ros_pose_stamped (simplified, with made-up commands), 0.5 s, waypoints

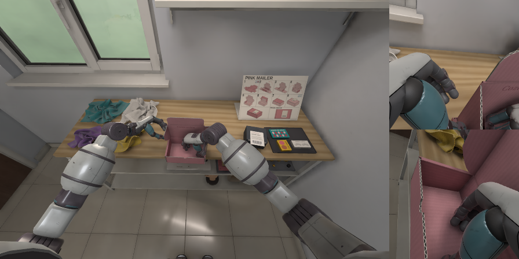R 592 25 783, 0 0 -100, 55 83 0, 56, tips 21 19 153, 30 96 154, 6 96 154. L 645 184 888, -1 -71 -71, -100 2 0, 45, tips 21 -26 153, 30 -91 155, 6 -92 155. Base. Head 1 50. Camera 139 2 1515, 64 1 -76, 2 -100 0
right_pose: {position: {x: 0.5920, y: 0.0251, z: 0.7830}, orientation: {x: -0.289, y: -0.957, z: 0.001, w: 0.000}}
right_gripper: {position: 0.0559}
right_thumb: {thumb_x: 0.0212, thumb_y: 0.0195, thumb_z: 0.1530}
right_index: {index_x: 0.0298, index_y: 0.0956, index_z: 0.1544}
right_middle: {middle_x: 0.0062, middle_y: 0.0961, middle_z: 0.1545}
left_pose: {position: {x: 0.6447, y: 0.1843, z: 0.8881}, orientation: {x: 0.647, y: -0.660, z: 0.269, w: 0.272}}
left_gripper: {position: 0.0450}
left_thumb: {thumb_x: 0.0207, thumb_y: -0.0260, thumb_z: 0.1529}
left_index: {index_x: 0.0296, index_y: -0.0910, index_z: 0.1546}
left_middle: {middle_x: 0.0060, middle_y: -0.0917, middle_z: 0.1546}
base: {forward: 0.0000, left: 0.0000, turn_left: 0.000}
head: {pan: 0.019, tilt: 0.872}

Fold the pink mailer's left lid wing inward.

right_pose: {position: {x: 0.5882, y: 0.0213, z: 0.7679}, orientation: {x: -0.286, y: -0.958, z: 0.022, w: 0.009}}
right_gripper: {position: 0.0531}
right_thumb: {thumb_x: 0.0210, thumb_y: 0.0203, thumb_z: 0.1523}
right_index: {index_x: 0.0302, index_y: 0.0886, index_z: 0.1543}
right_middle: {middle_x: 0.0062, middle_y: 0.0976, middle_z: 0.1546}
left_pose: {position: {x: 0.6500, y: 0.1630, z: 0.8885}, orientation: {x: 0.646, y: -0.660, z: 0.267, w: 0.275}}
left_gripper: {position: 0.0481}
left_thumb: {thumb_x: 0.0217, thumb_y: -0.0225, thumb_z: 0.1529}
left_index: {index_x: 0.0299, index_y: -0.0917, index_z: 0.1544}
left_middle: {middle_x: 0.0061, middle_y: -0.0926, middle_z: 0.1554}
